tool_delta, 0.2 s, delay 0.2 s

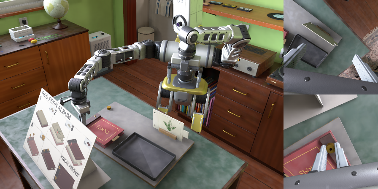R -283 812 969, 0 100 0, -57 0 82, 19. L 180 567 938, 0 100 0, 96 0 -27, 110. Base. Camera 1718, 0 56 83, 100 -1 0

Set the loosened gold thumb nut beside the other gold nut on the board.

R500500500500500389497 L500500500 B500500500
